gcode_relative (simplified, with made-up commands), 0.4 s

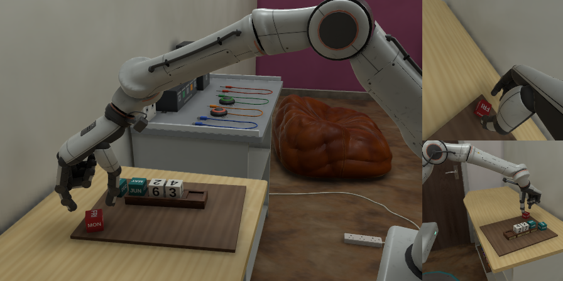R 787 171 80, 0 0 -100, 76 64 0, 38, tips 21 26 177, 21 107 178, 9 62 105, -14 57 94, -30 56 85. Camera 165 786 562, 42 -82 -38, -89 -45 -2

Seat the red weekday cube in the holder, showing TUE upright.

G91 G1 X0.5 Y-0.3 Z-29.6 A0.0 B0.0 C0.0 S24.7
M100 (thumb) 0.1 6.3 0.0
M100 (index) 0.2 -6.2 0.1
